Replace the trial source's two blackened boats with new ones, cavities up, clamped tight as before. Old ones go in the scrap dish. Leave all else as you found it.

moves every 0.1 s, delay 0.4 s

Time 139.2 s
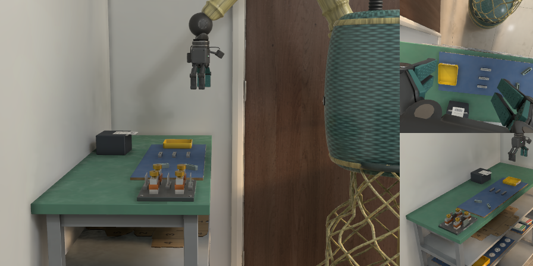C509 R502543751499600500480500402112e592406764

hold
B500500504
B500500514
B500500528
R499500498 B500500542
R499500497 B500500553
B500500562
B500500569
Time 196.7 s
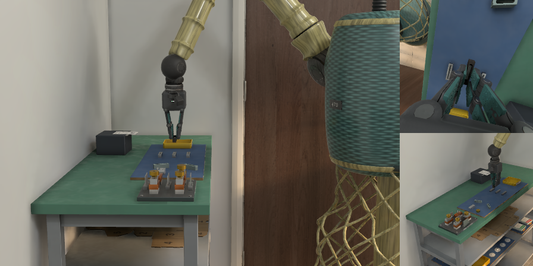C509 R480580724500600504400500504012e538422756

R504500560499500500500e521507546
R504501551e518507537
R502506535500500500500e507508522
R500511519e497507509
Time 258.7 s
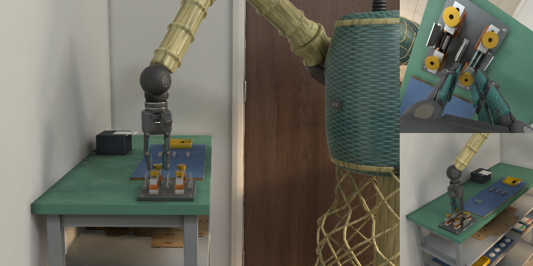C509 R470586622500600500401500484033e525442686

R500489498500445500500e479511533
R500494494500444499500
R500497491500444499500
R500500491500444500500e479522520
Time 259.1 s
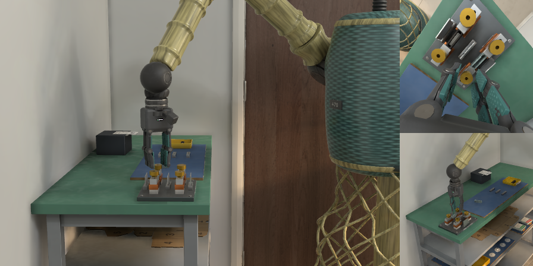C509 R471582622500600500418500443033e520443696

R500500491499445500500e479523519
R500500491499445499500e480524517
R500500490500444499500e483524514
R500501490500444500500e484525511
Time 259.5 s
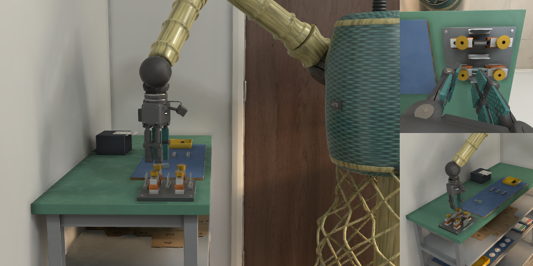C509 R471580619500600500487500401033e511451706

R500501491499444500500e486523510
R500500491499444500500e487522509
R500500491500445500500e488523507
R501500491500445500500e489522505
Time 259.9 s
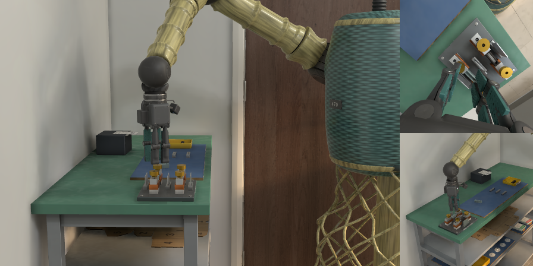C509 R470580615500600500564500423033e504461713

R501501491500446500500e491520504
R500500491500447500500e492519502
R500500491500447499500e492520501
R500500491499447499500e493518501
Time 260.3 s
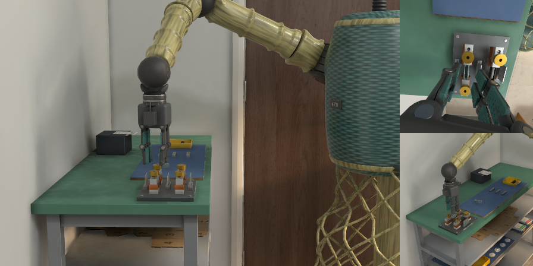C509 R470580612500600500600500495033e499471716

R500501491499447500500e494517500
R500500491499447500500e495516499
R501500491500447500500e495516498
R500500492500447500500e495516498
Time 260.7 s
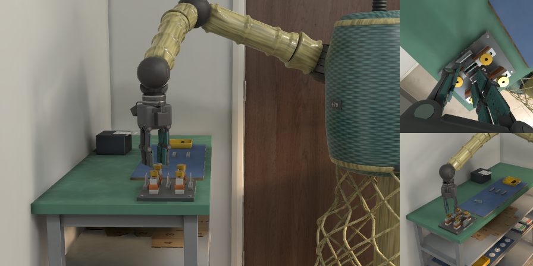C509 R470580608500600501573499568033e495479716

R500502493500446500500e496515498
R500504494499447500500e496516500
R501508497500447500500e495518501
R500510500500451500500e496515502
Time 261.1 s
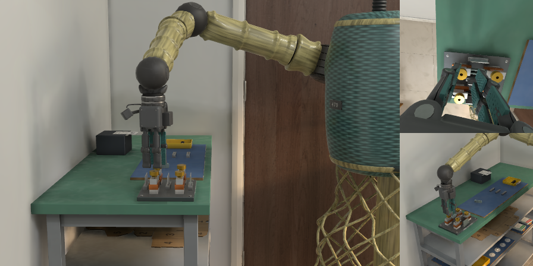C509 R470580604500600500503500600033e493486716

R500510500500458499500e497513502
R500507500500467500500e497512502
R501505500500476500500
R501503500500485500485
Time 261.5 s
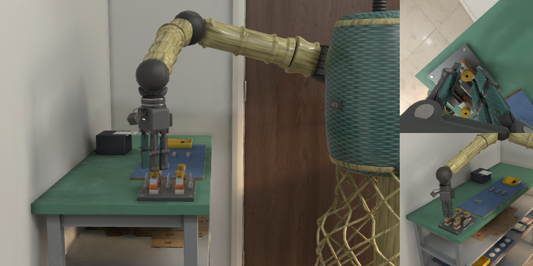C509 R470583602500600500432500573033e491493716

hold
hold
hold
hold
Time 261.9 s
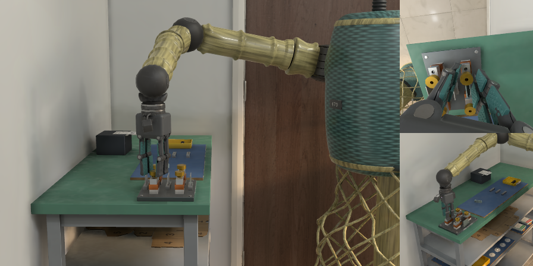C509 R470586602500600500407500536033e491496716

hold
R501499499499521500500
R501499499499543500500e502492498
R501499499500552500500e505483494
R501499499500553500500e508474490
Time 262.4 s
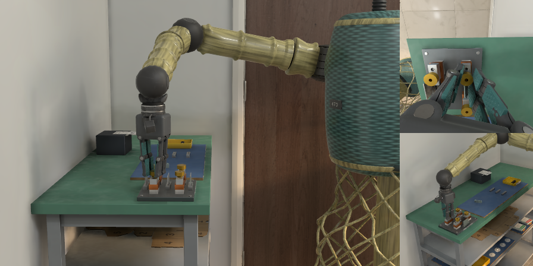C509 R470586602500600501406500534021e491496716

R501499499500553500500
R501499499501553500500
R500499499501553500500e507483491
R501499499501553500500
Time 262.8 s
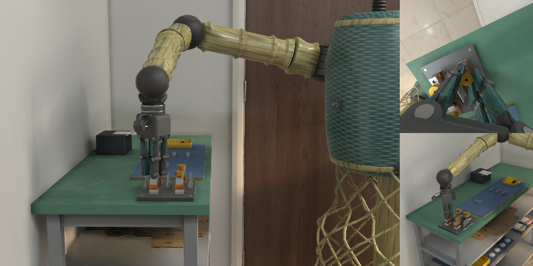C509 R470586602500600500441500581021e493489714

R501499499501553501500e507485492
R501499499501554501500
R501499500500555500500
R501499500500556500500e509482489
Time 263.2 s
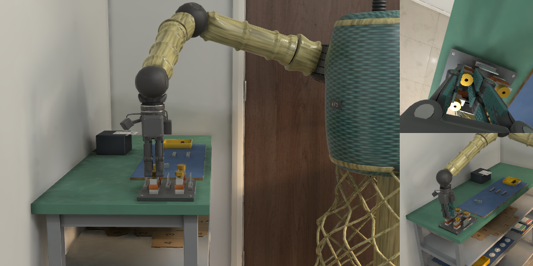C509 R470586602501600500516500599021e495481710

R501499500501556500500
R501499499501555500500e511483486
R501499499501555500500
R501499499501556500500e514481483
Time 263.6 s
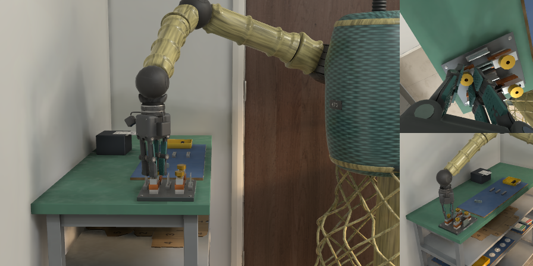C509 R470586602500600499582500557021e499474706

R501499500501555500500
R501499500501555500500e515482482
R501499500501555500500
R501499500501556500500e518482479
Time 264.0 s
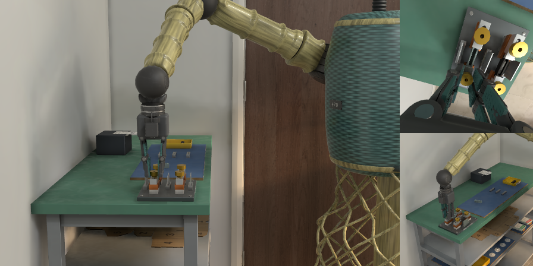C509 R470586602500600500598500478021e504466700

R501499499501556501500
R501499499501555501500e521483476
R501499499501555500500
R501499500501555500492
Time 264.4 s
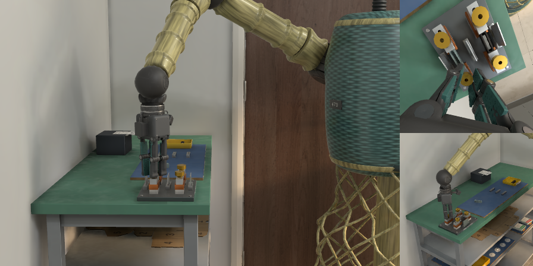C509 R470586602501600499550499414021e511459692

R501499500501547500500
R501499499501534500500e514494484
R501499499501525500504
R500499499500522500500
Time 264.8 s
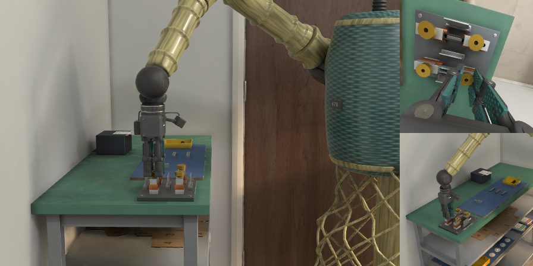C509 R470586602500600499470500404021e520452681

R501499499500522500500
R501499499500522500500
R501499499500522500500
R501499499501522500500e509498490
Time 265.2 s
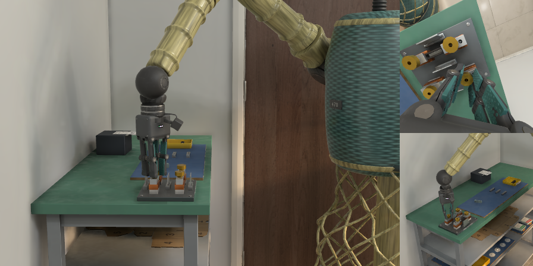C509 R470586602500600500428500430021e525450675

R501499499501522500500
R501499499500522500500
R501499499500522500500
R500499499500522500500
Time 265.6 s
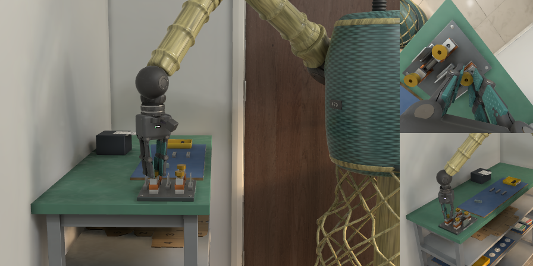C509 R470586602500600499409500458021e529449670

R500499499500522500500
R500499499500523500500
R500499499500519500500
R500499499500513500500e505500495
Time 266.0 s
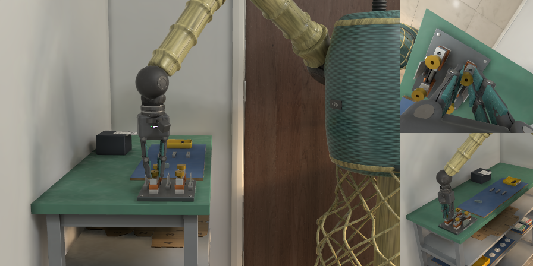C509 R470586602500600500401500490021e533448665

R500499499500509500500
R500500500500496500500
hold
hold
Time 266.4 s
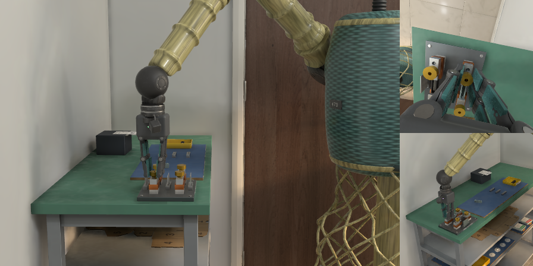C509 R470586602500600500402500518021e537448661

hold
hold
R500500500500503500500
R500500500500506500500
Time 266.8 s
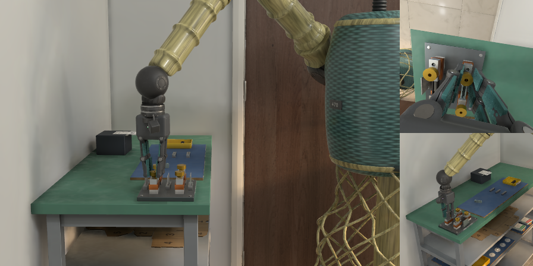C509 R470586602500600500402500517021e537448661

R500500500500506500500
hold
hold
hold
hold
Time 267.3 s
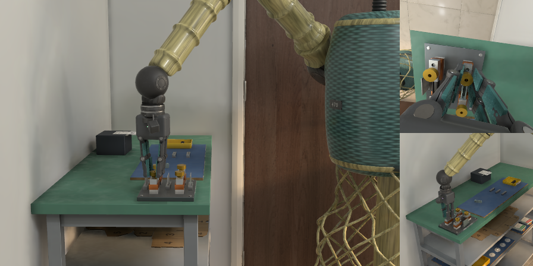C509 R470586602500600500402500522021e537448661

R500500500500501500512
hold
hold
hold
R502493500500502500500
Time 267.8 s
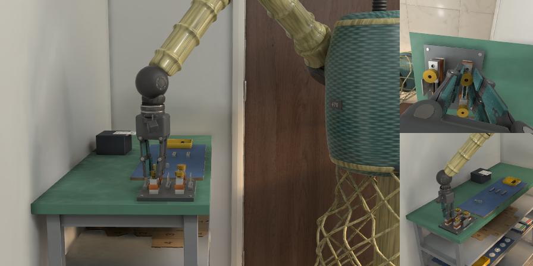C509 R470586602500600500403500523024e537448661

R505482500500504500500
R517480500500507500500
R536489499500511500500e518479504
R542500499500512500500e510483508
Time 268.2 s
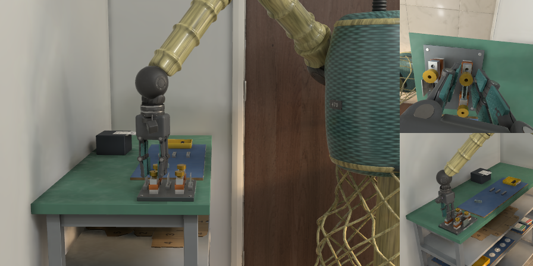C509 R470585602500600500403500525033e538447661

R531506500500509500500e505491505
R517511500500506499500e500500501
R507514499500504499500e494506499
R502512499500503500500e493507499
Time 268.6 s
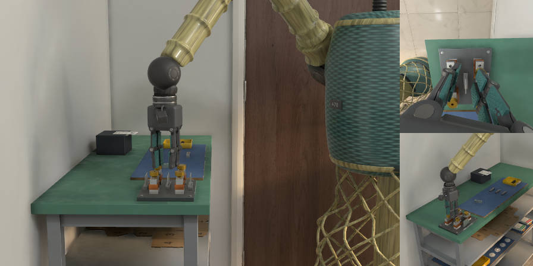C509 R482580602500600499407500538033e545439662

R500507500
hold
hold
R500499500500500500481
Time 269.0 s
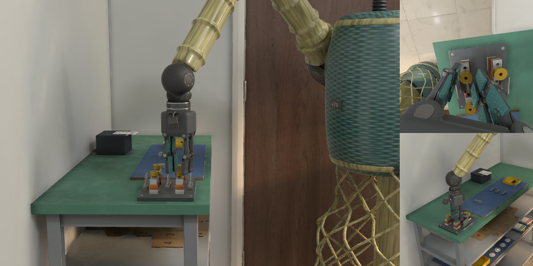C509 R487585602500600499410500544033e544440662

hold
hold
hold
hold
hold
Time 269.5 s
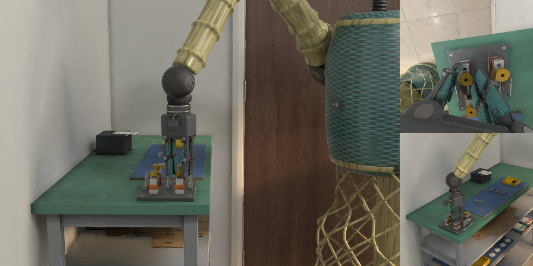C509 R487586602500600499411500545030e543441662

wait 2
R500500500500476500500
R500500500500452500500e475503523
R500500501500442500500
R500500501499442499500e468508532
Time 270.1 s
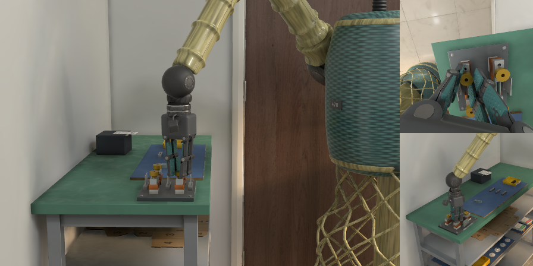C509 R487586602500600499411500545022e543441662

R500500501499442499500e467511533
R500500501500442499500e468513532
R500500500500442500500
R500500500499443499500e470517530
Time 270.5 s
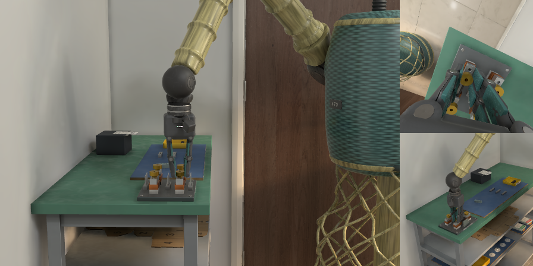C509 R487586602500600500405500469022e533442672

R500500500499443499500
R500500501499442499500e472521528
R500500500499442500500e473522528
R500500500499443499500
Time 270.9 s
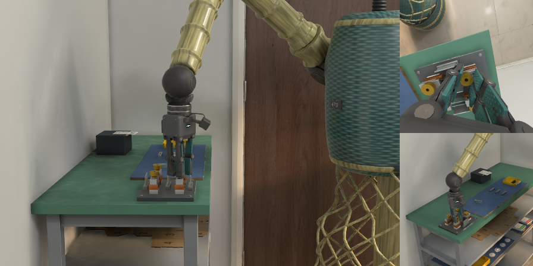C509 R487586602500600500461500408022e521448685

R500500500500442499500e477524523
R500500500500442499500
R500500500499444499500e481524520
R500500500499445499500
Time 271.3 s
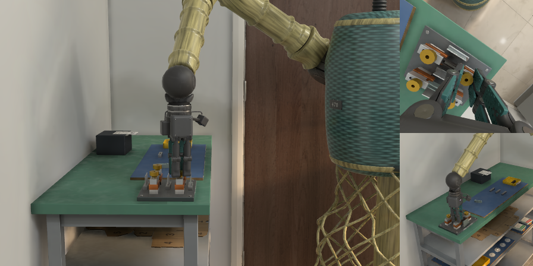C509 R487586602500600500544500410022e511457696

R500500500500445499500e485523516
R500500500500445499500
R500500500499445500500e488521513
R500500500499445500500
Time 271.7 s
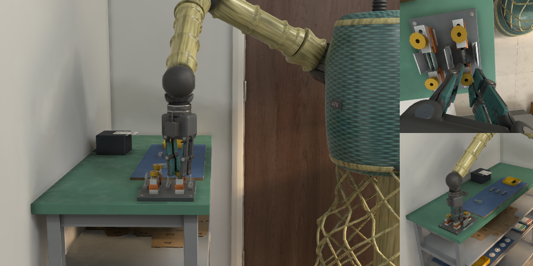C509 R487586602500600500596500474022e503466704

R500500500500446500500e490520510
R500500500500447500500
R500500500500447499500e492517509
R500500500500447499500
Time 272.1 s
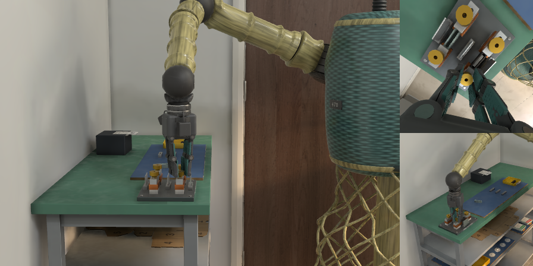C509 R487586602500600500585500553021e498475709

R500500500499448500500e494515507
R501500500499448500500
R501500500499448500500e495514507
R501500500500447500500e495515505
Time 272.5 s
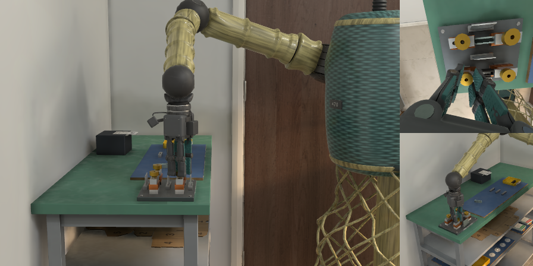C509 R487586602500600500522500597021e495482712

R500500500500450500500
R500500500500467499500
R500500500500487499500
hold
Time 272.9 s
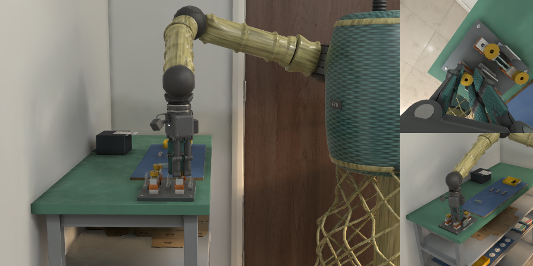C509 R487586602500600500448500585021e493488715

hold
R500500500500500500512
hold
hold
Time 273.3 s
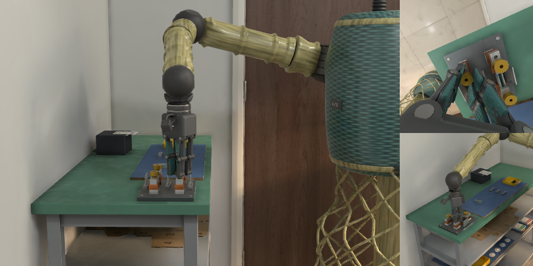C509 R487585602500600500425500566021e492489716

R501500500
R501500500500503500500e499503502
R501495500500520500500e501496501
R500489500500540500500e504486499
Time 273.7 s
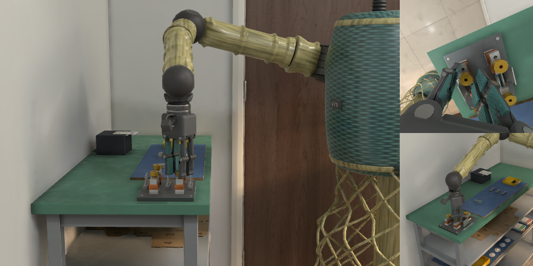C509 R487586602500600500425500566034e492489716

R501487500500551500500e506480499
R501489502500553500500e506480499
R500493504501553500500e506481499
R500496506501553500500e506482500
